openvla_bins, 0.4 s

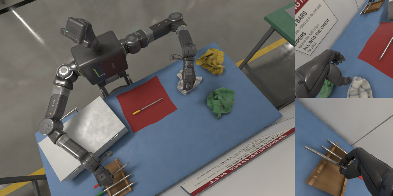R -221 475 1007, 6 38 92, 51 78 -36, 4, tips 14 34 124, 24 52 126, 6 54 125, -10 43 56, -22 41 51. L 238 -95 1080, 6 38 92, -5 -92 39, 60, tips 15 -9 124, 21 -84 126, 4 -85 125, -12 -85 122, -27 -83 111. Base. Camera 2019, -6 -38 -92

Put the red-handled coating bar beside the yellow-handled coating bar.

158 101 127 128 128 128 0 128 128 128 128 128 128 128 128 128 128 128 128 128 128 128 128 128 128 128 128 128 159 128 128 128 128 128 128 128 128 128 128 128 128 128 128 128 128 128 128
